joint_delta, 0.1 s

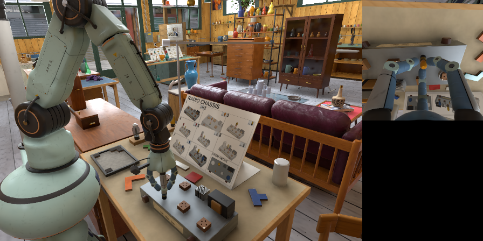R joints 53 26 125 8 27 -121, 234 -317 93, 0 1 -100, 48 88 1, 20, tips 0 -18 146, 15 9 147, -16 8 147. Torso joints 319. Base. Camera -58 -817 565, 56 74 -38, 78 -62 -5

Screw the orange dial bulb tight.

R498500500492499232499t500500500i500500500m500500500 B500500500
